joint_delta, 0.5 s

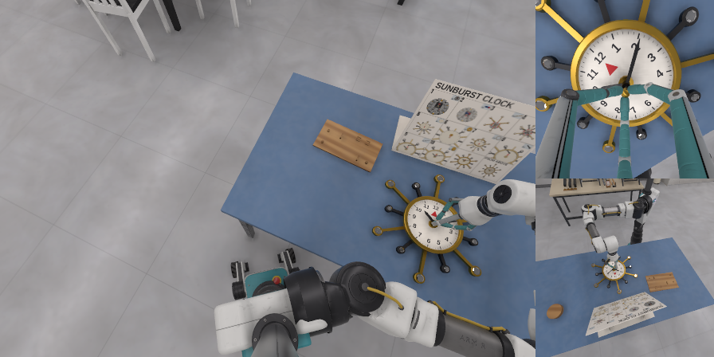R joints 91 130 -82 104 -85 92 -3, 166 -646 892, 0 1 -100, -92 39 0, 9, tips 0 -10 199, 10 6 199, -9 5 199. Torso joints 258. Base. Camera 132 -24 1756, 35 -7 -93, -22 -98 -1

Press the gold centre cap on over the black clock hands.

R498501501497498499493491t500510497i486491494m514494495 B500500500
